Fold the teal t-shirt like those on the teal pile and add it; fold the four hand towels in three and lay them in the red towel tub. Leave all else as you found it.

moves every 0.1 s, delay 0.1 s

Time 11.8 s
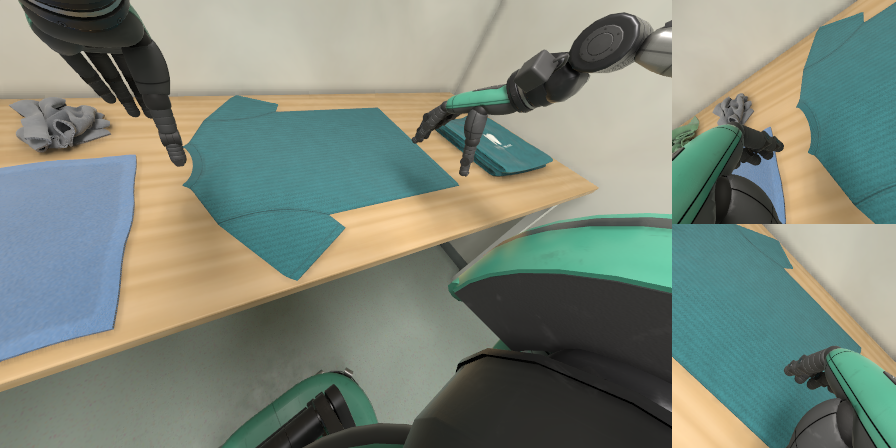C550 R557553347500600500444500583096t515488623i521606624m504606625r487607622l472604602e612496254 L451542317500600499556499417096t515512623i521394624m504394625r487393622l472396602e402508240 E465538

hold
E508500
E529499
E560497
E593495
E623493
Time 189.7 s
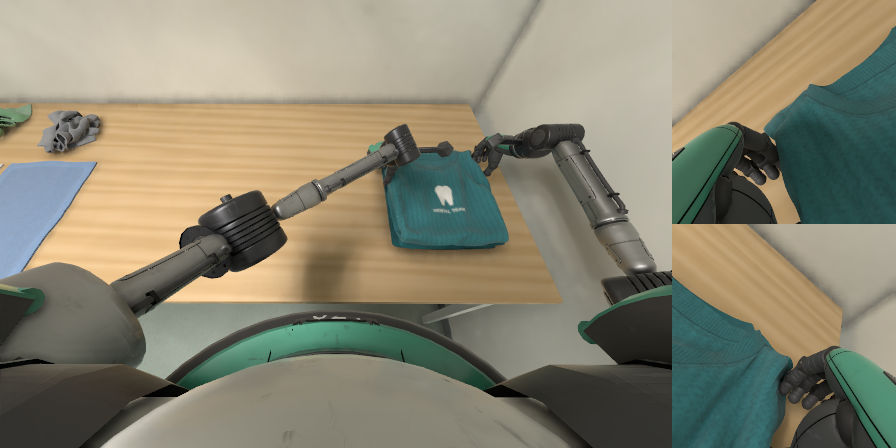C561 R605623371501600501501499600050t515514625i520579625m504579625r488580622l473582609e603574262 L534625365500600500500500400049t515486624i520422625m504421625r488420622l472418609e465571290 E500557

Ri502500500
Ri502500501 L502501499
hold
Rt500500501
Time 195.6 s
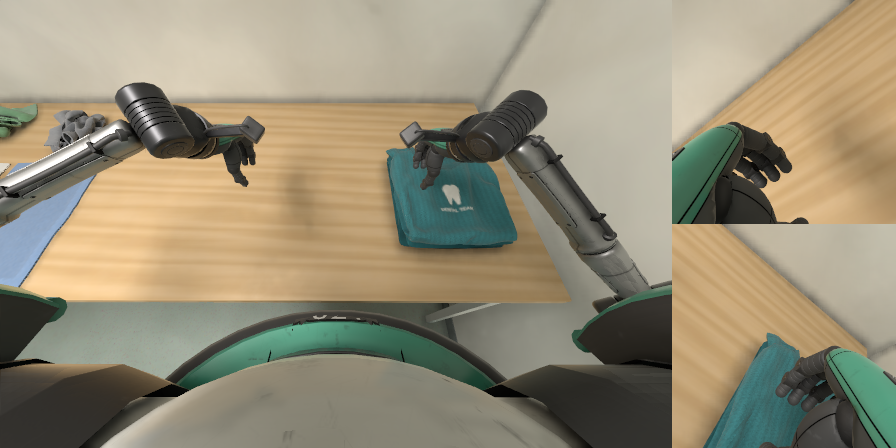C561 R545591335500600500500500600044t515517624i521576626m504577625r488577622l473579609e603577257 L450591335500600500500500400044t515482624i521423625m504424625r488423622l472421609e380553263 E500557

B497525501
B496528500
B496532500
B496535500
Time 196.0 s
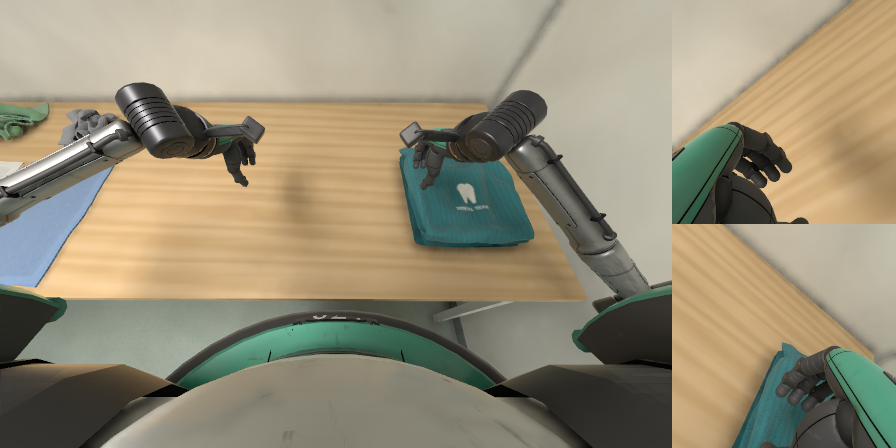C561 R545591335500600500500500600044t515517624i521576626m504577625r488577622l473579609e603577257 L450591335500600500500500400044t515482624i521423625m504424625r488423622l472421609e380553263 E500557

B496538501
B495540501
B495542501
B495545500
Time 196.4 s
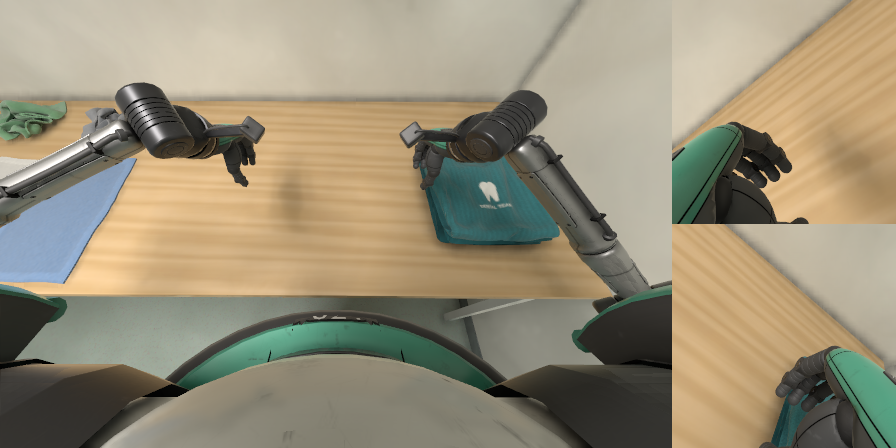C561 R545591335500600500500500600044t515517624i521576626m504577625r488577622l473579609e602577257 L450591335500600500500500400044t515482624i521423625m504424625r488423622l472421609e379552262 E500557

B495548500
B494550501
B494551501
B494553501
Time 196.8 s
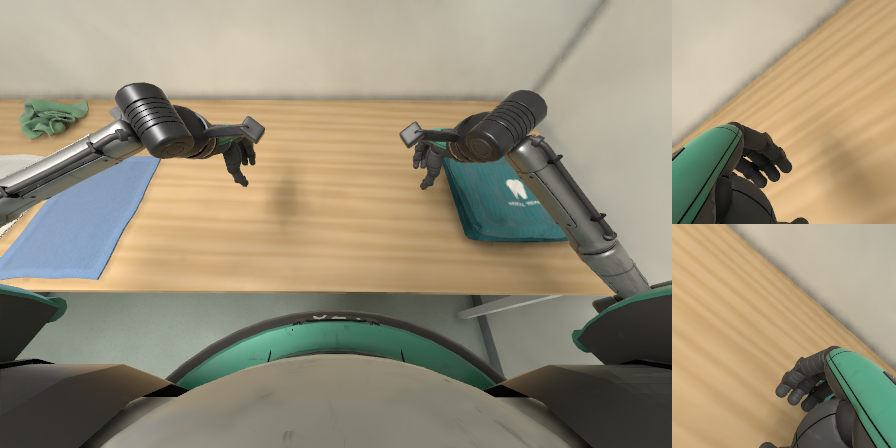C561 R545591335500600500500500600044t515517624i521576626m504577625r488577622l473579609e602577257 L450591335500600500500500400044t515482624i521423625m504424625r488423622l472421609e379552262 E500557

B493555501
B493557501
B493558501
B493559501
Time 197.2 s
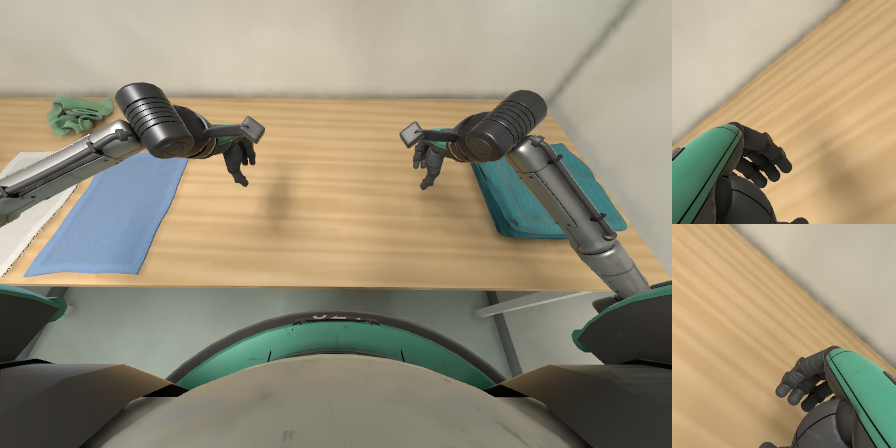C561 R545591335500600500500500600044t515517624i521576626m504577625r488577622l473579609e605577258 L450591335500600500500500400044t515482624i521423625m504424625r488423622l472421609e382552263 E500557

B493560501
B493560500
B493561500
B493561501
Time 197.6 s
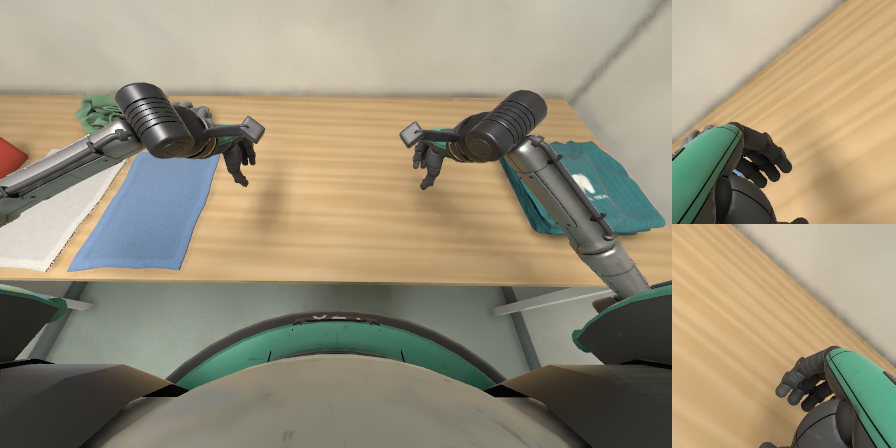C561 R545591335501600500500500600044t515517624i521576626m504577625r488577622l473579609e605577258 L450591335501600500500500400044t515482624i521423625m504424625r488423622l472421609e382552263 E500557

B493562501
B493562501
B493562501
B493561501
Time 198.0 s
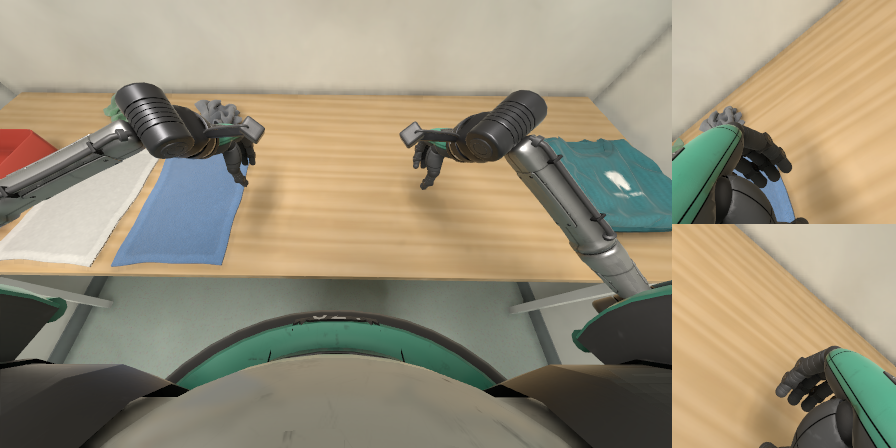C561 R545591335500600500500500600044t515517624i521576626m504577625r488577622l473579609e606577258 L450591335500600500500500400044t515482624i521423625m504424625r488423622l472421609e382552263 E500557

B492561501
B492560501
B493559501
B494558501
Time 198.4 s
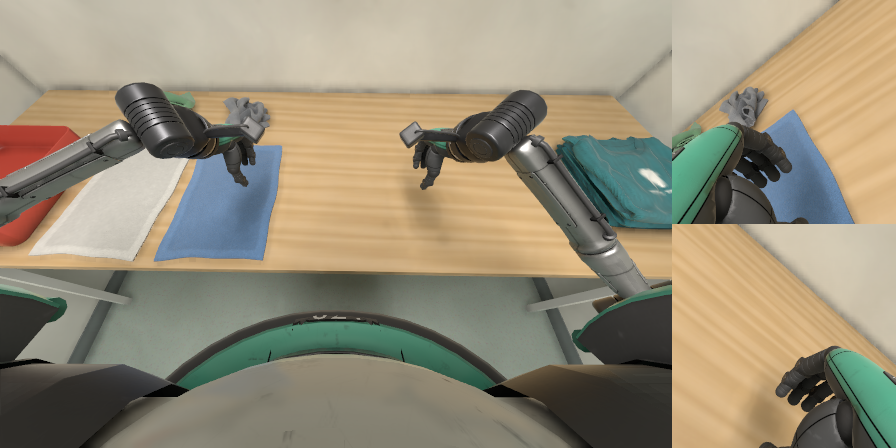C561 R545591335501600500500500600044t515517624i521576626m504577625r488577622l473579609e605577258 L450591335501600500500500400044t515482624i521423625m504424625r488423622l472421609e382552263 E500557

B494557501
B493555501
B493553500
B494551500
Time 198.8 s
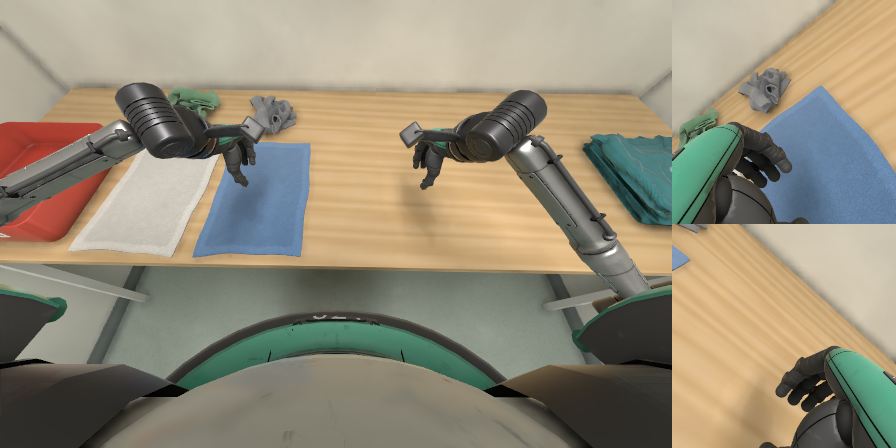C561 R545591335501600500500500600044t515517624i521576626m504577625r488577622l473579609e605577257 L450591335501600500500500400044t515482624i521423625m504424625r488423622l472421609e382552263 E500557

B494550501
B494548501
B495545501
B496543500
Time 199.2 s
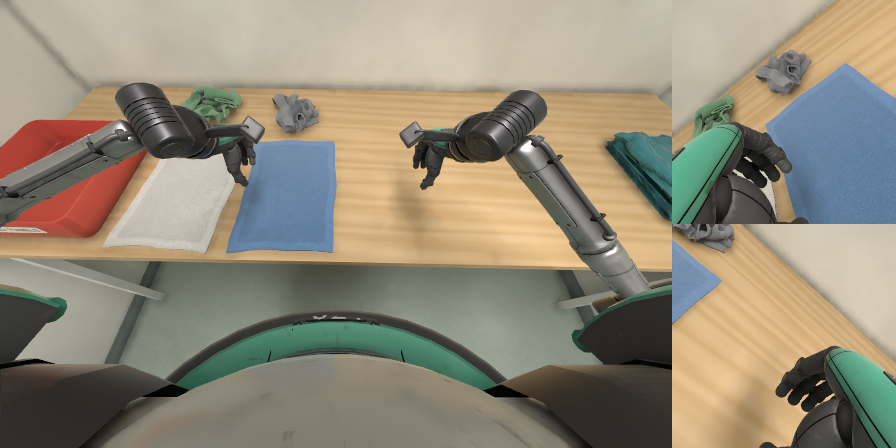C561 R545591335501600500500500600044t515517624i521576626m504577625r488577622l473579609e605577257 L450591335501600500500500400044t515482624i521423625m504424625r488423622l472421609e381552263 E500557

L501499500500500501500 B495540501
B495538500
B496535501
B497532500
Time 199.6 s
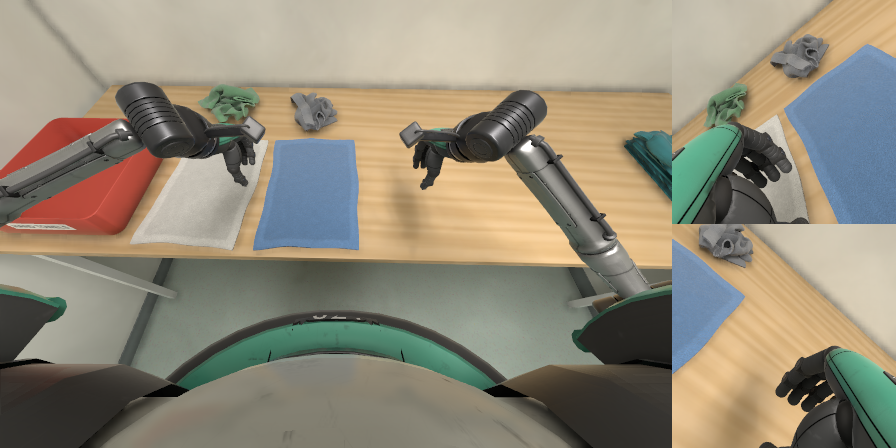C561 R545591335501600500500500600044t515517624i521576626m504577625r488577622l473579609e604577258 L450591336500600500500500400044t515482624i521423625m504424625r488423622l472421609e381553263 E500557

B497529501
B497526500
B497523500
B497519500
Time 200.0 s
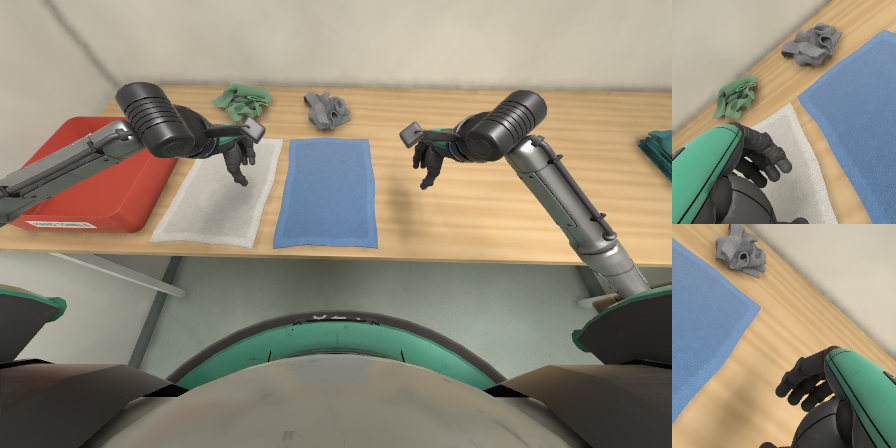C561 R545591335501600500500500600044t515517624i521576626m504577625r488577622l473579609e604577257 L450591335500600500500500400044t515482624i521423625m504424625r488423622l472421609e381553263 E500557

B498516501
B499513500
B499509500
B499506500
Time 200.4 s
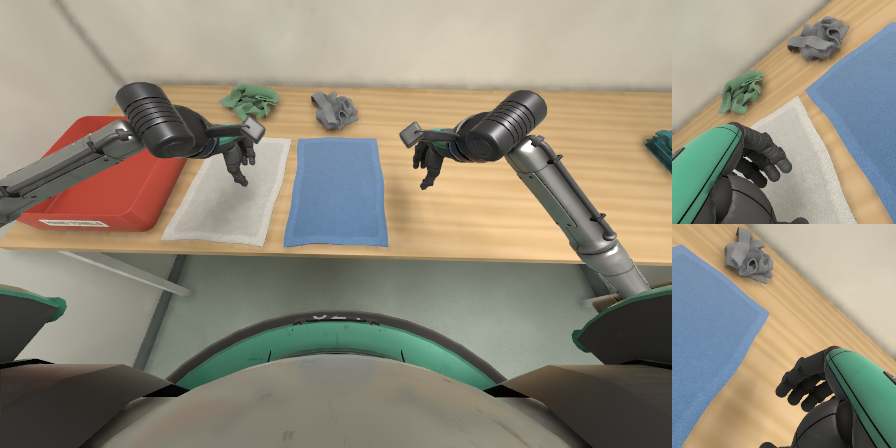C561 R545591335501600500500500600044t515517624i521576626m504577625r488577622l473579609e603577257 L450591335500600500500500400044t515482624i521423625m504424625r488423622l472421609e379553263 E500557

hold
hold
L501500500
hold
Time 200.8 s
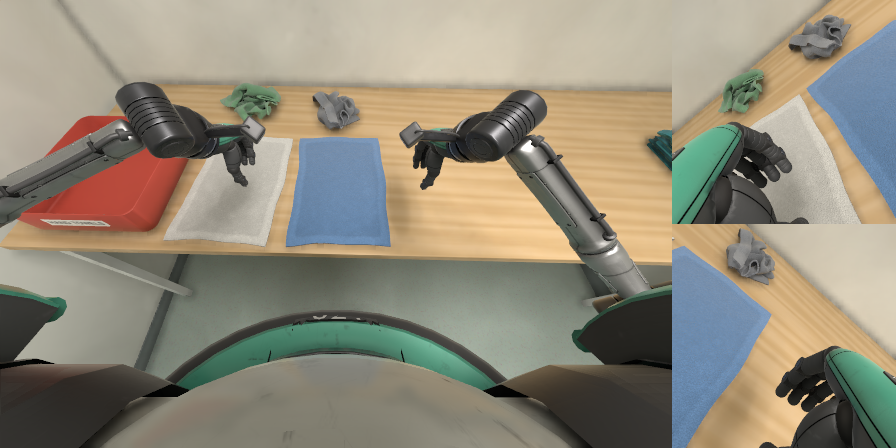C561 R545591335501600500500500600044t515517624i521576626m504577625r488577622l473579609e602577257 L450591336500600500500500400044t515482624i521423625m504424625r488423622l472421609e379553263 E500557

hold
hold
hold
hold
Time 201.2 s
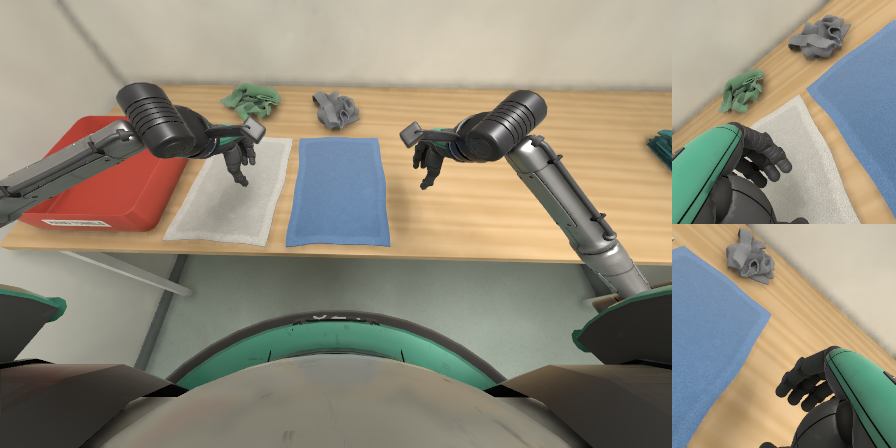C561 R545591335501600500500500600044t515517624i521576626m504577625r488577622l473579609e602577257 L450591336500600500500500400044t515482624i521423625m504424625r488423622l472421609e379553263 E500557

E501499
E515483
E540457
E565429
E576418
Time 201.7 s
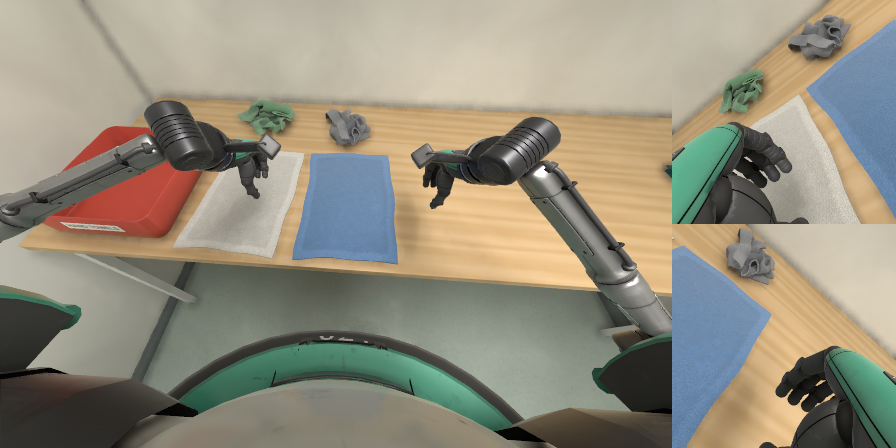C555 R553593329500600500509500600044t515517624i521576626m504577625r488577622l473579609e604579247 L458593338500600500491500400044t515482624i521423625m504424625r488423622l472421609e382554271 E505552

E565430
hold
hold
hold
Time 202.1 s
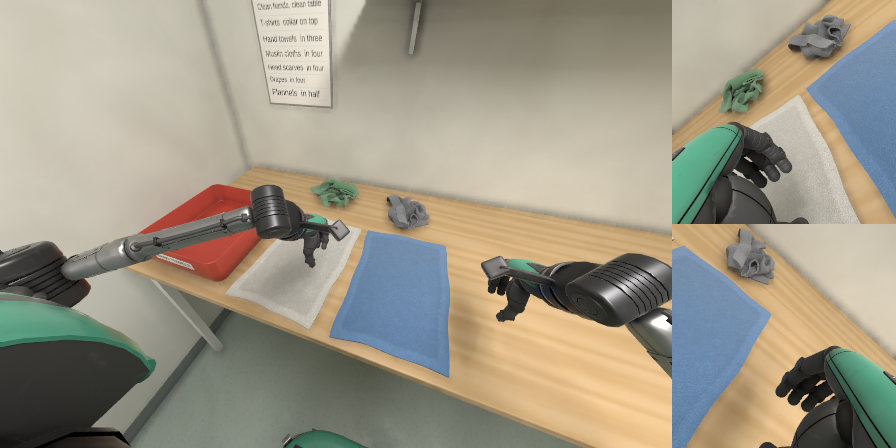C539 R576598309500600500534500594044t515517624i521576626m504577625r488577622l473579609e604584216 L486598340500600500466500406044t515482624i521423625m504424625r488423622l472421609e395559295 E519536

hold
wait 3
B502500500
B509500498
B519500496
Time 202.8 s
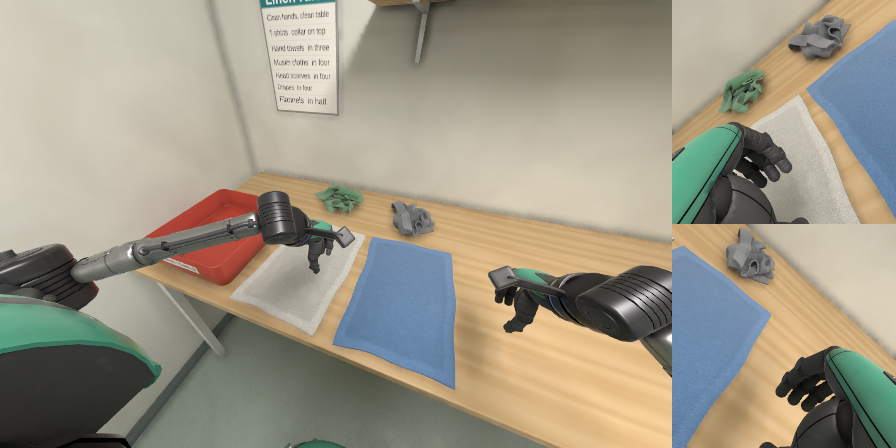C539 R577598308501600500535500594044t515517624i521576626m504577625r488577622l473579609e604584215 L487598340500600500465500406044t515482624i521423625m504424625r488423622l472421609e396560297 E520536

B527501494
B530501494
B527501495
B518500497
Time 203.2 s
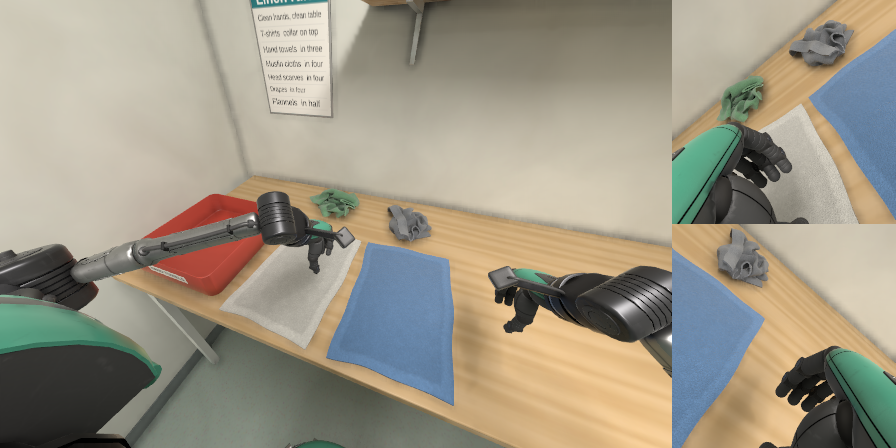C539 R576598307500600500535500594044t515517624i521576626m504577625r488577622l473579609e604584214 L487598340500600500465500406044t515482624i521423625m504424625r488423622l472421609e396560296 E520536

hold
hold
hold
hold
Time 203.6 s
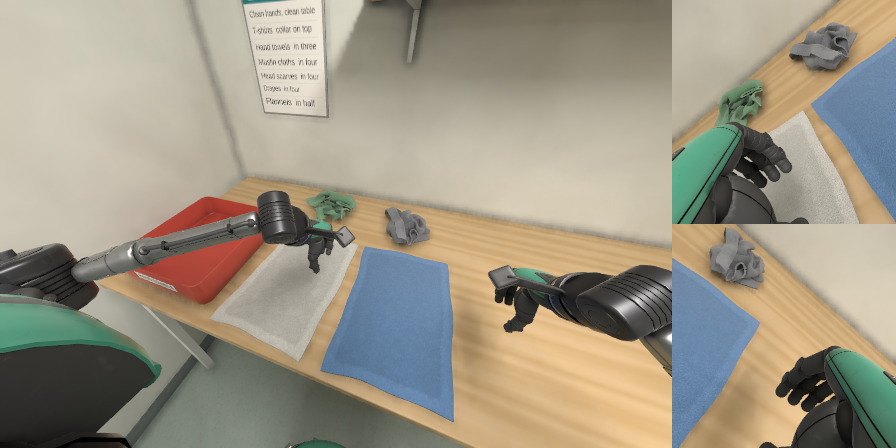C539 R577598308500600500535500594044t515517624i521576626m504577625r488577622l473579609e604584215 L487598340500600500465500406044t515482624i521423625m504424625r488423622l472421609e396560297 E520536

hold
hold
hold
hold
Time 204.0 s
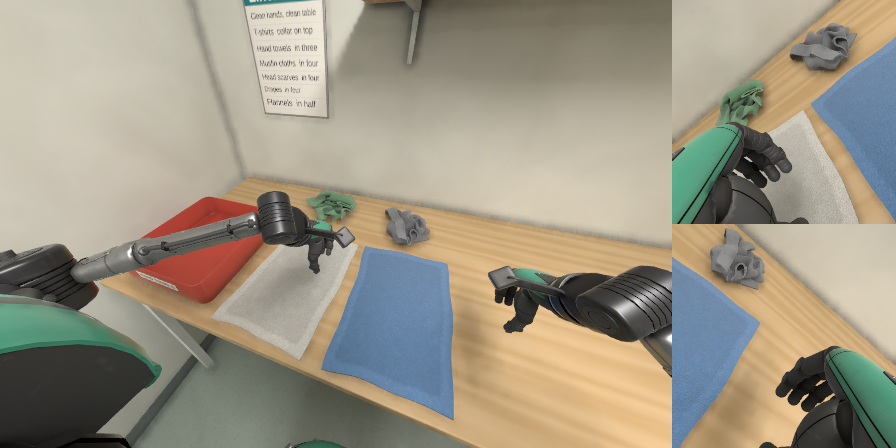C539 R576598307500600500535500594044t515517624i521576626m504577625r488577622l473579609e604584214 L487598340500600500465500406044t515482624i521423625m504424625r488423622l472421609e396560296 E520536

hold
hold
hold
E488512
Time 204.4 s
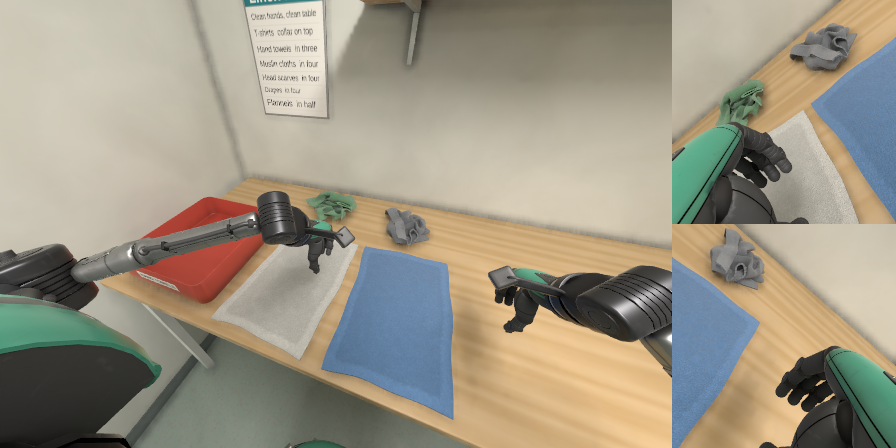C539 R577598308501600500535500594044t515517624i521576626m504577625r488577622l473579609e604584215 L487598340500600500465500406044t515482624i521423625m504424625r488423622l472421609e396560297 E520536

E465537
E439566
E424582
E431575
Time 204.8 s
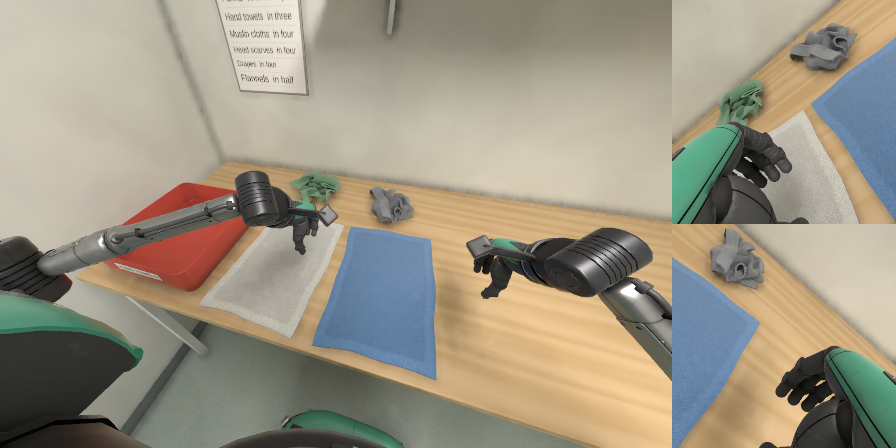C545 R568596317500600500524500597044t515517624i521576626m504577625r488577622l473579609e605582227 L475596340500600500476500403044t515482624i521423625m504424625r488423622l472421609e389557286 E514542

hold
hold
hold
hold
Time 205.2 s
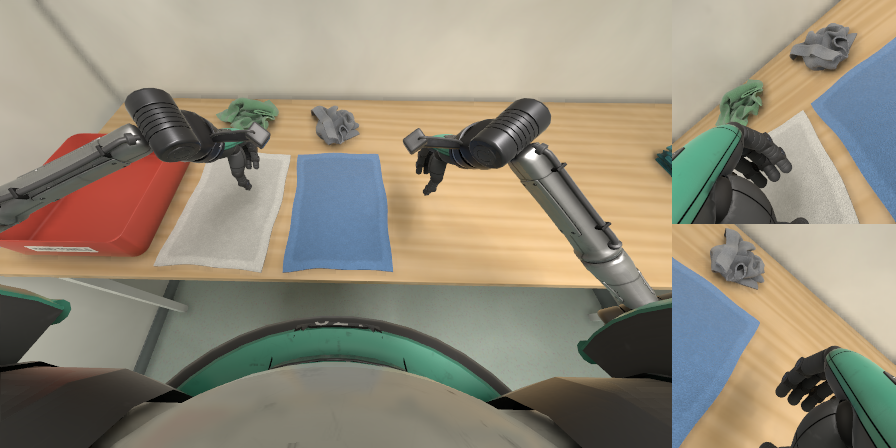C560 R545591335500600500501500600044t515517624i521576626m504577625r488577622l473579609e602577257 L450591336500600500499500400044t515482624i521423625m504424625r488423622l472421609e379553263 E500557

hold
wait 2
R498502497 L502502497
R496504493 L505504493
R493508487500499500500 L509509486500501500500
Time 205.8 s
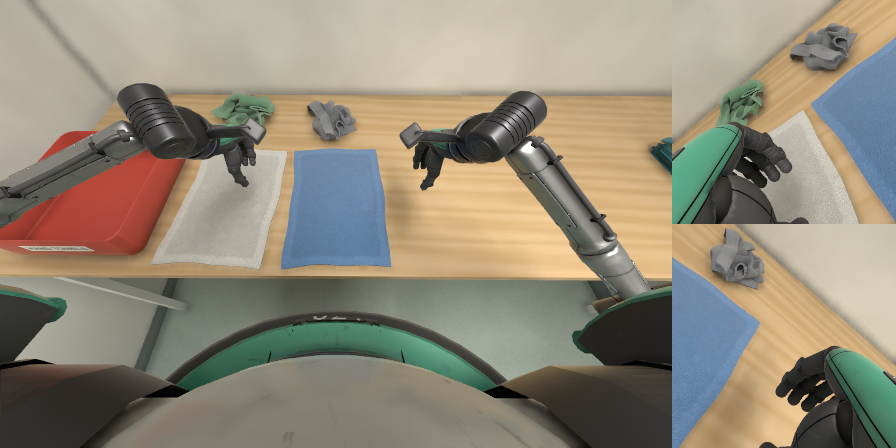C560 R544592335500600500500500600044t515517624i521576626m504577625r488577622l473579609e602577257 L450591335500600500500500400044t515482624i521423625m504424625r488423622l472421609e379553263 E500557

R490512481500498500500 L513513480500502500500
R486516476500497500500 L516517475500503500500
R484518473500497500500 L519519472500503500500
R484519472500497500500 L520521471500503500500
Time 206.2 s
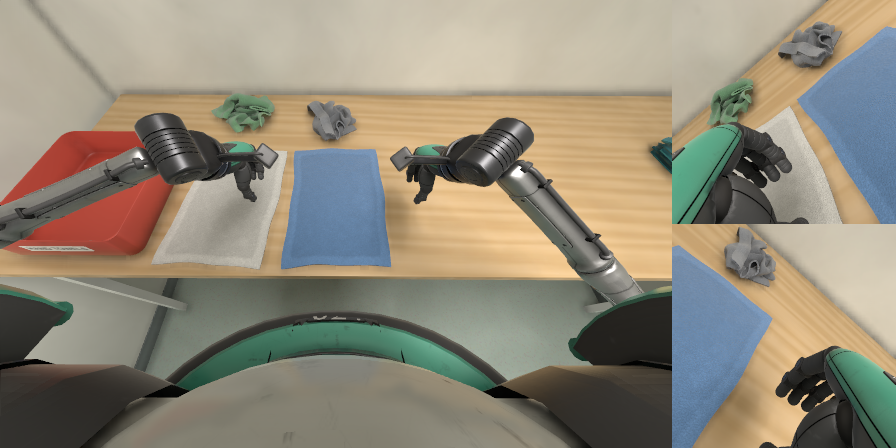C560 R540597326501600500497500600044t515517624i521576626m504577625r488577622l473579609e603579250 L456598326500600500496500400044t515482624i521423625m504424625r488423622l472421609e380556261 E500557

R484519472500497500500 L520522472500503500500
R484520472499496500500 L519522472500504500500
R484522473499496501500 L518524473500504500500
R484524475500496501500 L517526474500503500500
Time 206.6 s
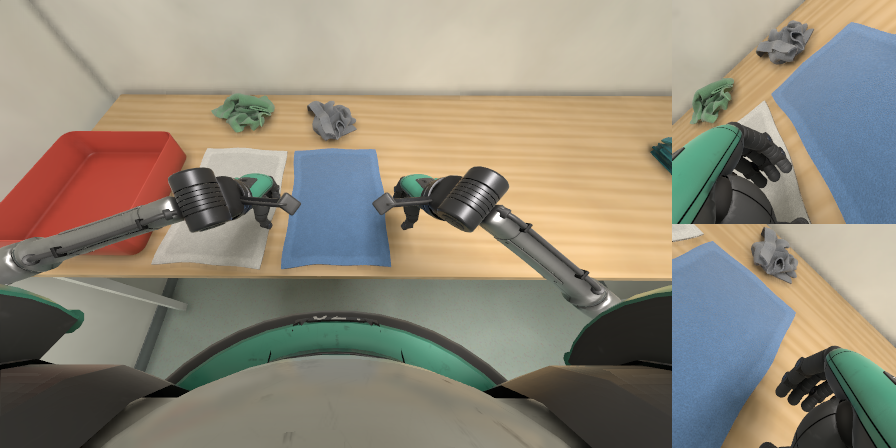C560 R534605316501600500493500600044t515517624i521576626m504577625r488577622l473579609e603580245 L463606316500600500492500400044t515482624i521423625m504424625r488423622l472421609e381561259 E500557

R485525477500497500500 L515527475500503500500
R487525479500497500500 L512526478500503500500
R489523483500498500500 L510523482
R493517489500498500500 L506518488499502500500
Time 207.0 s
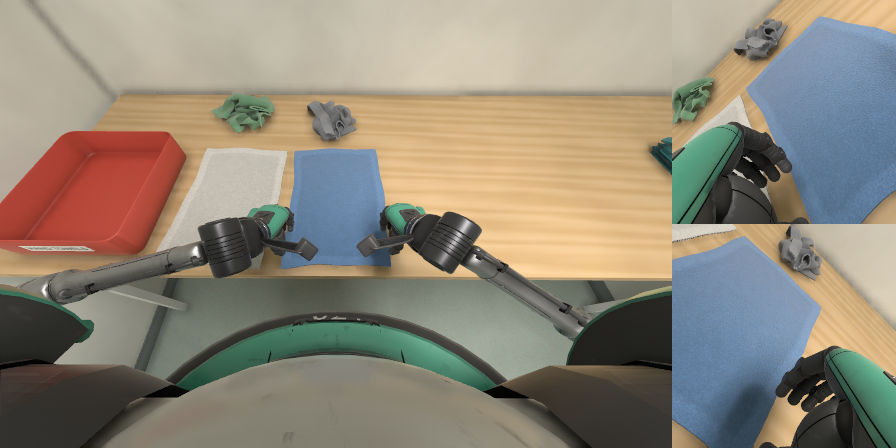C560 R527615307500600500489500599044t515517624i521576626m504577625r488577622l473579609e603582238 L469616305500600500488500401044t515482624i521423625m504424625r488423622l472421609e384567256 E500557

R496511495 L503512494
L501506498
R499502500
R500500500
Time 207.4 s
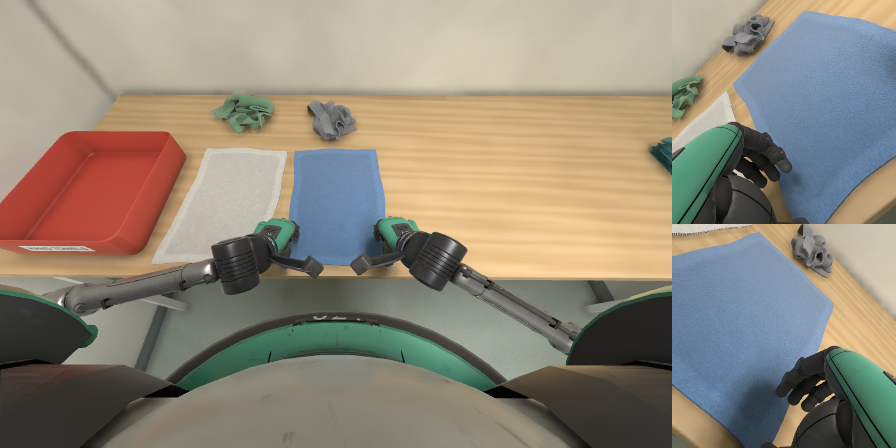C560 R525620304500600500487500599044t515517624i521576626m504577625r488577622l473579609e602582235 L471622302500600500486499401044t515482624i521423625m504424625r488423622l472421609e385569254 E500557

hold
hold
R500502500 L500501500
R500504500 L500504500e499498502
R500509500 L500509500
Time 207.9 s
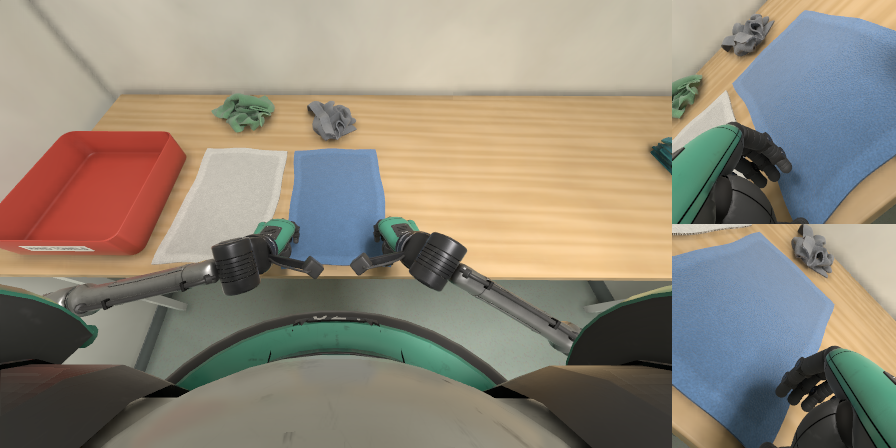C560 R525621304500600500487500599044t515517624i521576626m504577625r488577622l473579609e602582235 L471622302500600500486500401044t515482624i521423625m504424625r488423622l472421609e385569254 E500557

R500512501 L499512500
R500516501 L500516499
R500517500 L500517499
R500517500 L500517499
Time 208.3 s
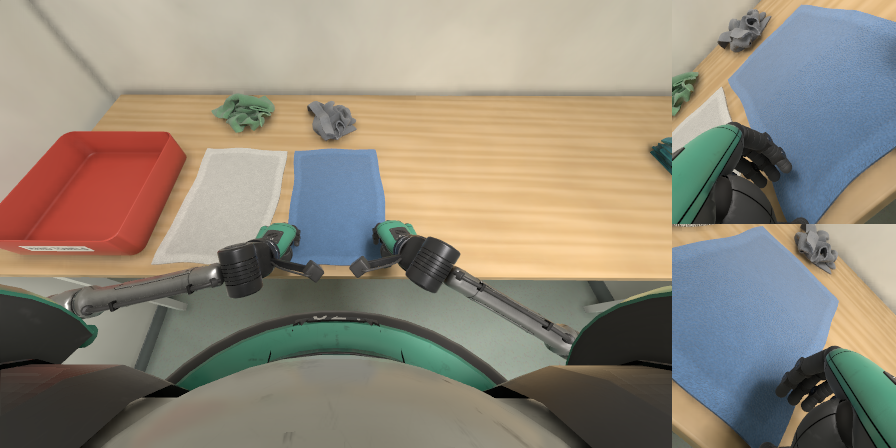C560 R525627304500600500487500599044t515517624i521576626m504577625r488577622l473579609e602583234 L471628301500600499486499401044t515482624i521423625m504424625r488423622l472421609e385570253 E500557

R501514500e501499500 L500514499
R500510500 L500510499
R500506501 L500506499
hold
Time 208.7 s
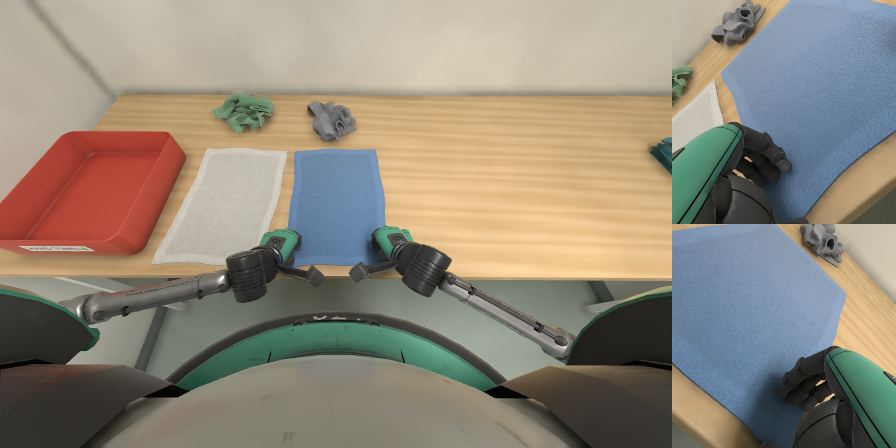C560 R525632304500600500487500599044t515517624i521576626m504577625r488577622l473579609e602583234 L471633301500600499486499401044t515482624i521423625m504424625r488423622l472421609e386571253 E500557

L500501500
hold
Li500501500
hold
R500502500 L500502500
R500503500 L500503500i500500501
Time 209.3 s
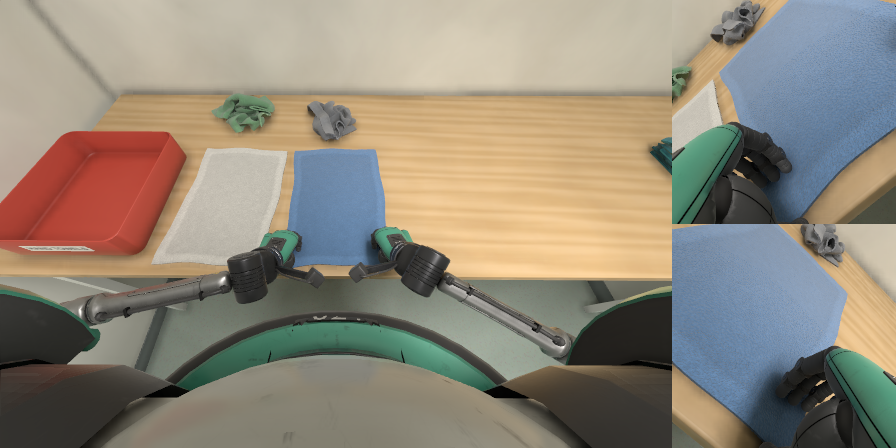C560 R525632304500600500487500599044t515517624i521576626m504577625r488577622l473579609e601583233 L471634301500600500486500401044t515482624i521424625m504424625r488423622l472421609e386572252 E500557

hold
L500502499
hold
hold
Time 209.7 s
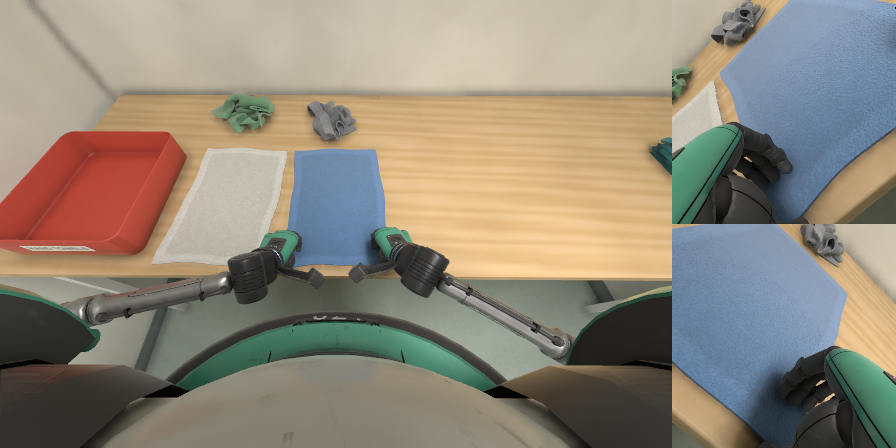C560 R525633304500600501487499599044t515517624i521576625m504576625r488577622l473579609e601583233 L471634301500600500486500401043t515482624i521424626m504424625r488423622l472421609e386572253 E500557

R500503500
R500504499i500501500
R500504499m499500501
Li500500499
hold
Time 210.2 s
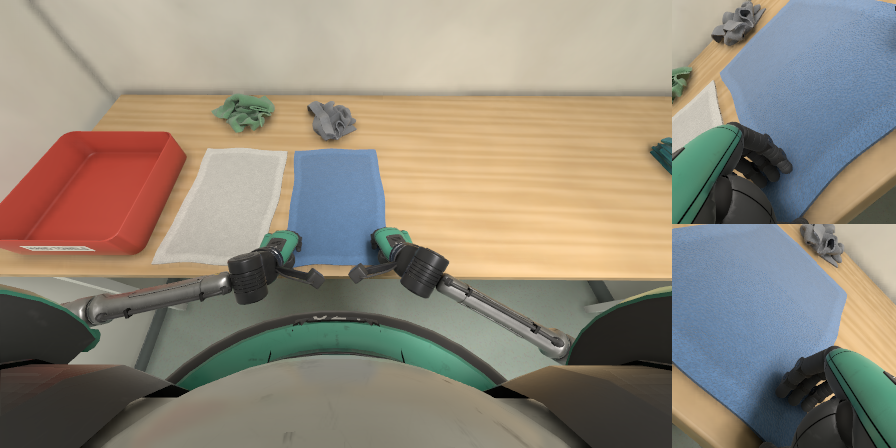C560 R525633305500600501487499599043t515517624i521575625m504576625r488577622l473579609e601583233 L471634301500600500486500401044t515482624i521424625m504424625r488423622l472421609e386572253 E500557

Ri500502500
Rt500503500i500498500m500498501r500497500l500498500 Lt500497500i500503500m500502500r500503500l500502500
R501503501t500505500i500496500m500495500r500495500l500495500 L500502501t500495500i500504500m500505500r500505500l500504500
R501503502r500495500 L501502503r500505500l500505500
R500503502t500504500i500496500m500495500r500495500l500495500 L501502503t500496500i500504500m500505500r500506500l500505500
R500503502t500504500i500496500m500496500r500495500l500495500 L500502503t500496500i500504500m500504500r500506500l501505500
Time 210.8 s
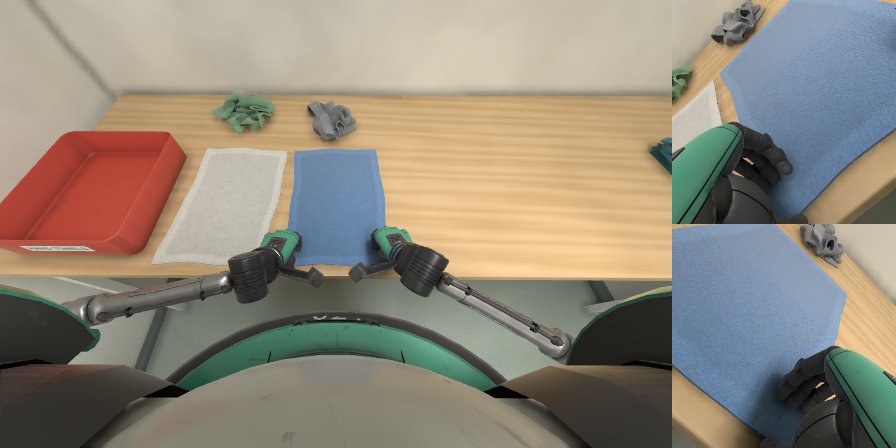C560 R525633305500600501487499599037t515521624i521573625m504573625r488573622l472575609e601583234 L471634302500600500486500401037t515479624i521426625m504427625r488428622l472425609e386572253 E500557

R500503502t500504500i500496500m500496500r500495500l500495500 L500502503t500496500m500504501r500506500l501505500
R500503503t500504500i500496500m500496500r500495500l500495500 L500502503t500496500i500503501m500504501r500506500l500505500
R500503503t500504500i500496500m500496501r500495500l500495500 L500502503t500496500i500503501m500504501r500506500l500505500
R500503503t500504500i500496500m500497501r500495500l500495500 L501502503t500495500i500503500m500505500r500506500l500505500
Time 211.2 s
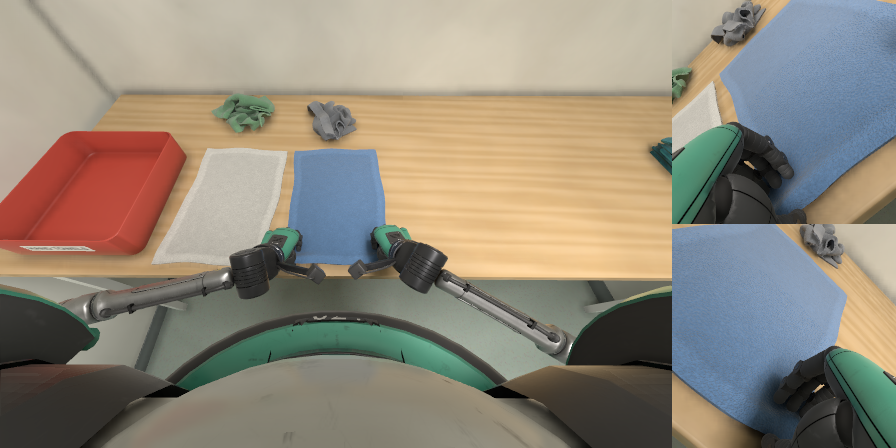C560 R525633306500600501487499599028t515525624i521568625m504568624r488567622l472569609e601584234 L471634303500600500486500401028t515474624i521431625m504432625r488435622l473431609e387572253 E500557

R500503502t500505500i500497501m500496501r500495500l500495500 L501502503t500495500i500505500m500505500r500506500l500506500
R500503502t500505500i500497501m500496501r500495500l500495500 L500502503t500495500i500505500m500505500r500506500l500505500
R500503503t500505500i500496501m500496501r500494500l500495500 L500502503t500495500m500505500r500506500l500506500
R500503503t500505500i500495500m500495500r500494500l500494500 L500502503t500495500i500505500m500505500r500506500l500506500
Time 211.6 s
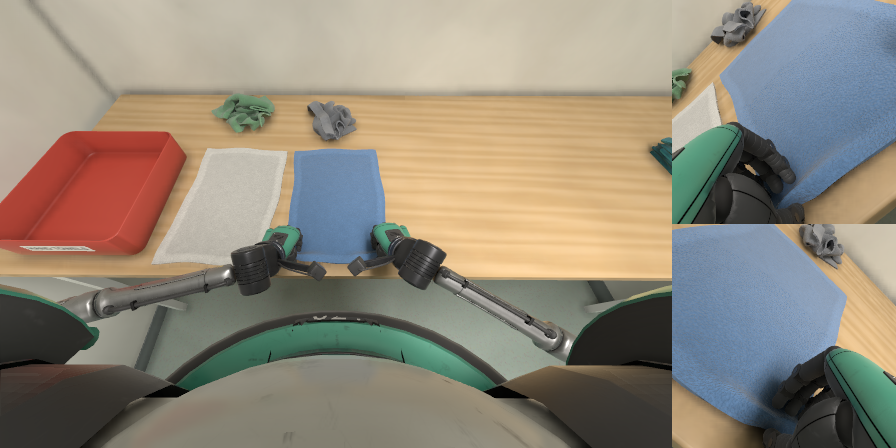C560 R525633308500600501487499599017t515530625i521562625m504563625r488561622l472563609e600584235 L472634304500600500486500401017t515469625i521437625m504437625r488443622l472438609e387573254 E500557

R500503502t499505500i500495500m500495500r500494500l500494500 L500502503t500495500i500505500m500505500r500506499l500506500
R500503502t499505500i500494500m500495500r500494499l500494500 L500502503t500495500i500504500m500505500r500506499l500506500
R500503502t500506500i500494500m500496501r500494499l501494500 L500502503t500494500i500505500m500505500r500505500l500506500
R500503502t500507499i500494499m500496500r500494500l501494500 L500502503500500500500t500493499i500505500m500505500l501506500
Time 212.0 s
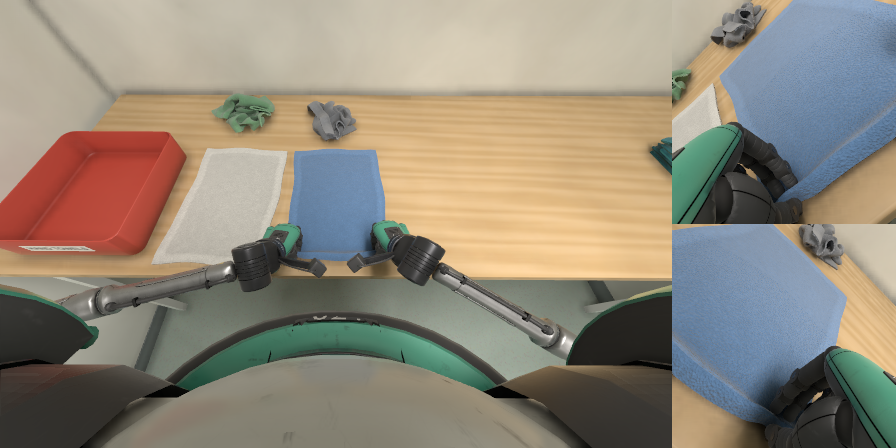C560 R524633309500600501487499599006t515534625i521555626m504556625r488553622l472554609e599585236 L472634306500600500486500401006t515464625i521442625m504444625r488451621l472446610e388573255 E500557

Rt500509499i500493499m500495500r500495500 Lt500492499i500505500m500505500
Rt500504499i500493499m500495500 L500503501t500496499i500506500m500506500
Rm500495500 Li500507499m500506500
Ri500498499m500494499 Lt500491498i500504499m501502499
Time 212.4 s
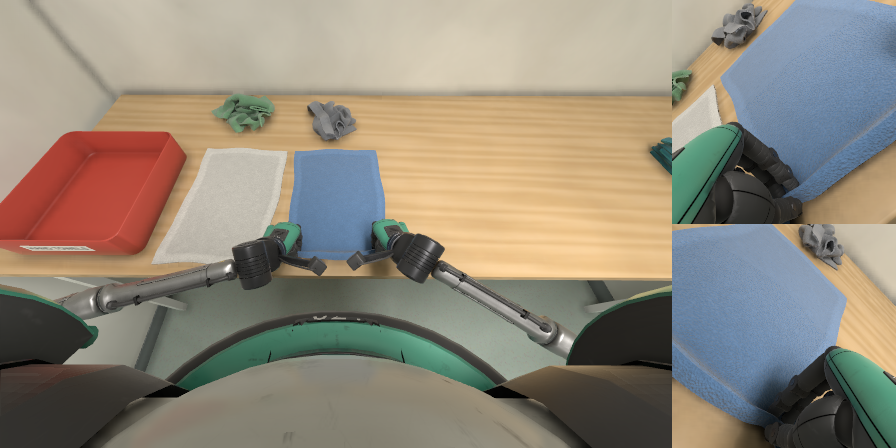C560 R524632310500600501487499599003t515534626i521552626m504553626r487548622l473550609e599585237 L472634307500600500486500401003t515464626i521445626m504447626r488453622l473451610e388573255 E500557

Rt500513497i499495499m500499499 Lt501485496i500506498m501503498
Rt501517495i499493497m501498498 Lt501480494i499507497m501504497
Rt501520494i499491497 Lt501480494i499509497
hold
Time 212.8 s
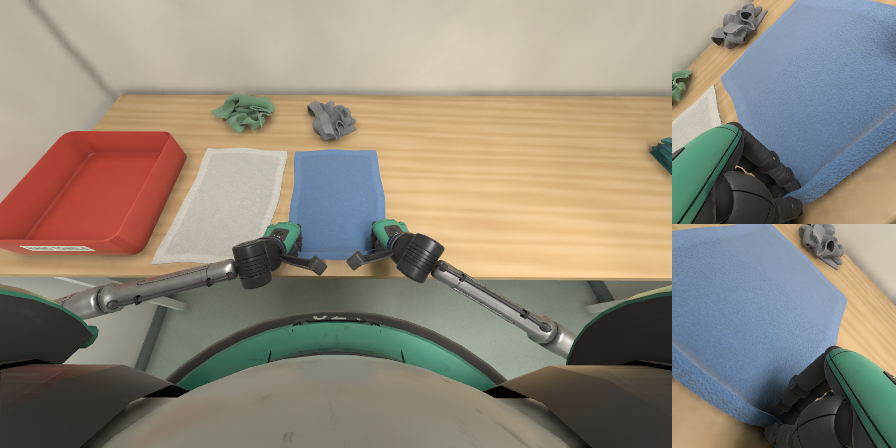C560 R524632310500600501487499599002t515534626i521552626m504551626r487547622l473549609e599585237 L472634307500600500486500401001t515464626i521447626m504448626r488453622l473451610e388573255 E500557

hold
R500501501 L500500501
R500498503 L500497502
R500494505 L500493504
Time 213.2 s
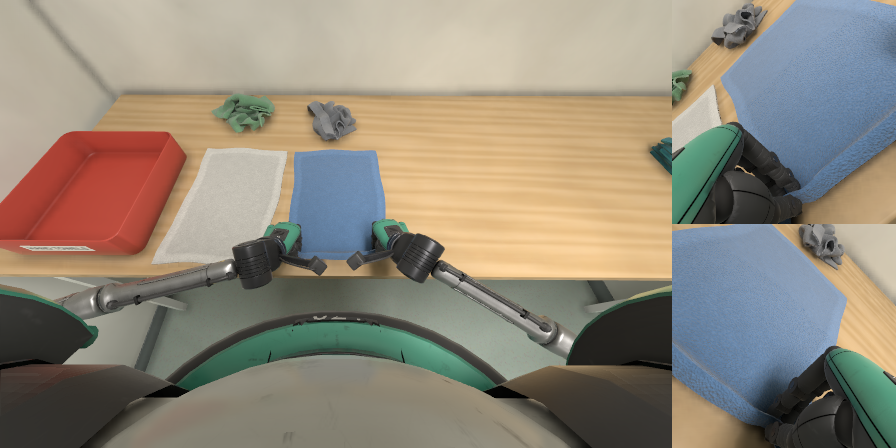C560 R524632310500600500487500599002t515535626i521551626m505551625r487547622l473549609e599585237 L472634307500600500486500401001t515463626i521447627m504448626r488453622l473451610e388573255 E500557

R500489505 L499489505
R500487505 L499487506
R500487505 L500487506
R500490505 L500489505
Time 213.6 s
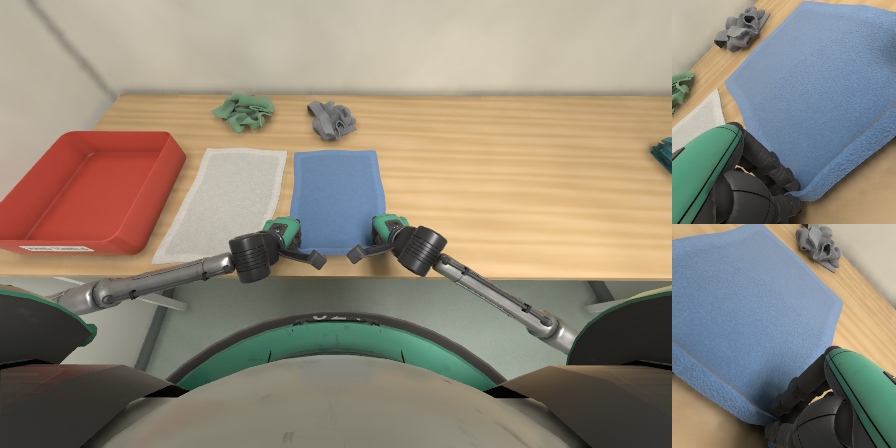C560 R524628312500600500487500599002t515535626i521551626m505552625r487547622l473549609e599585239 L472629309500600500486500401000t515462626i521446627m504448626r488453622l473451610e387572256 E500557

R501492504 L500493503
L500496502
hold
R500500500
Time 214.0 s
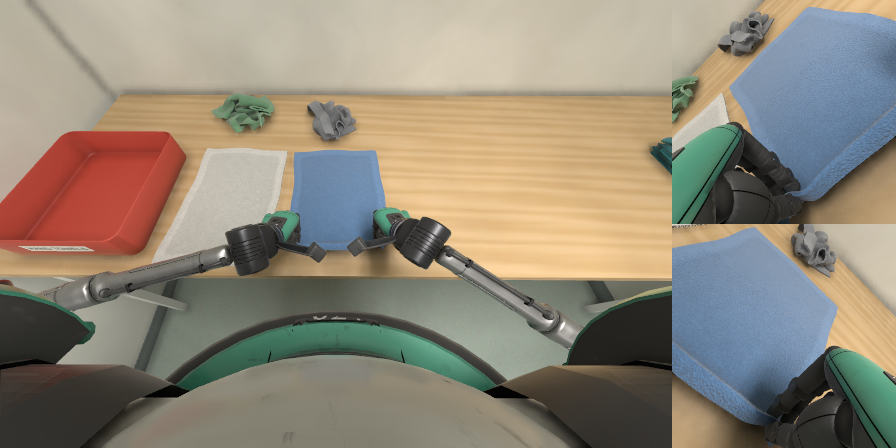C560 R525625313500600500487500599002t515535626i521551626m505552625r487547622l473549609e599585240 L472627310500600500486500401000t515462626i521446627m504448626r488453622l473451610e387571257 E500557

hold
hold
R500497501499500500500 L500498500499500500500
R500494502497500500500 L500494501497500500500
R500490506495500500500 L500489506495500500500e500494511
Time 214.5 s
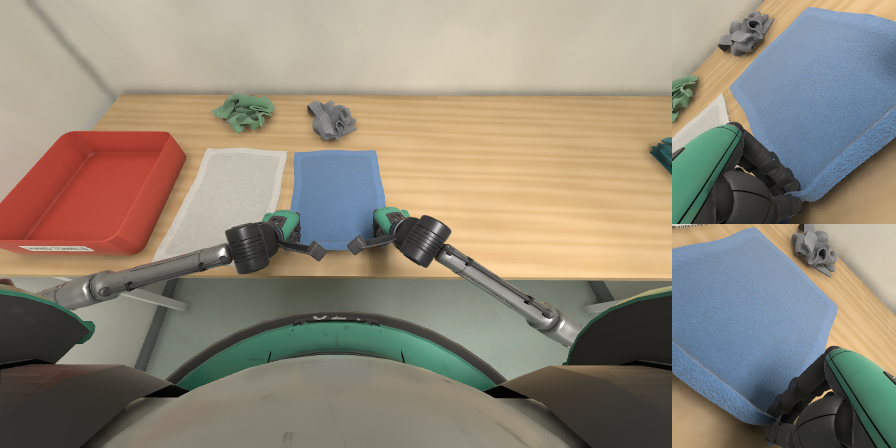C560 R524624313500600498487502599002t515535626i521551626m505552625r487547622l473549609e598585241 L472626310500600498486498401000t515462626i521446627m504448626r488453622l473451610e387571258 E500557

R500487511493500500500 L499487511493500500500
R501486518491500500500 L499487517491500500500
R501488523491500500500 L500488522491500500500
R500491525492500500500 L500490525492500500500
